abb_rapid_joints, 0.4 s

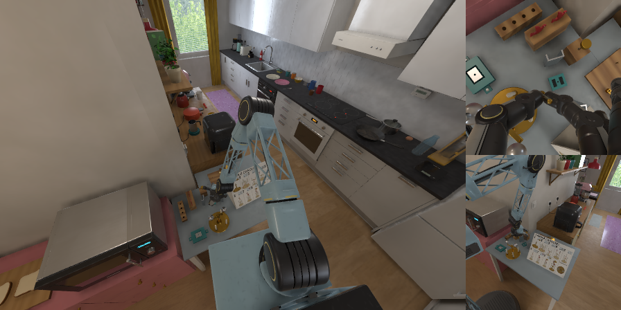R joints 7 66 21 125 0 -24 27, 571 194 207, 26 32 -91, 87 -49 8, 0, tips 0 -12 175, 30 107 171, 0 10 177, -30 95 176. Torso joints 886. Base. Camera 17 182 1237, 66 -17 -73, -25 -97 0
MoveAbsJ [7.2,65.6,21.0,124.6,0.5,-24.5,27.1], vmax, fine, tool0;
g_MoveTo 0.0;
Set_thumb [0.0,-11.8,174.9];
Set_index [30.3,106.5,171.2];
Set_middle [0.0,9.5,177.3];
Set_ring [-30.3,94.8,176.1];
Set_torso [885.8];
Set_base [0.0,0.0,0.0];

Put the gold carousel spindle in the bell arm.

MoveAbsJ [11.2,65.3,19.9,133.5,-8.6,-27.8,21.8], vmax, fine, tool0;
Set_thumb [0.0,-0.3,170.0];
Set_index [30.3,106.4,171.3];
Set_middle [0.0,-8.4,169.1];
Set_ring [-30.3,94.7,176.1];
Set_torso [887.0];
Set_base [0.1,0.0,0.0];
